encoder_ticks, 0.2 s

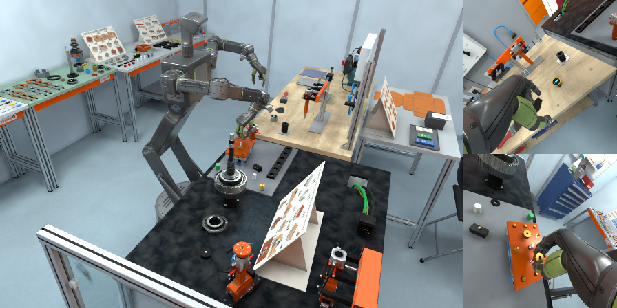R joints 100 16 -114 86 108 -106 -169, 431 -143 974, 0 -1 -100, -58 -82 1, 16, tips 14 30 124, 24 60 125, 5 62 125, -10 43 56, -22 41 51. L joints 82 113 -76 134 89 -57 14, 317 398 1067, 0 0 -100, -99 17 0, 34, tips 15 -13 124, 15 -80 125, 6 -43 74, -10 -40 66, -21 -39 60. Torso joints 468. Base. Camera 940 -1587 1834, -31 78 -54, 92 39 3
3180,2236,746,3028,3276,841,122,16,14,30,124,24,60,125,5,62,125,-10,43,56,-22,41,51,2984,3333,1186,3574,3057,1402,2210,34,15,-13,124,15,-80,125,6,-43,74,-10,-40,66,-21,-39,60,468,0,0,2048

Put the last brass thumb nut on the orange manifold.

3181,2237,746,3030,3276,841,123,1,16,48,118,22,51,123,5,53,121,-10,44,55,-21,41,51,2984,3333,1186,3574,3057,1402,2210,34,16,-13,124,16,-80,125,6,-44,75,-10,-40,66,-21,-39,59,468,0,0,2048
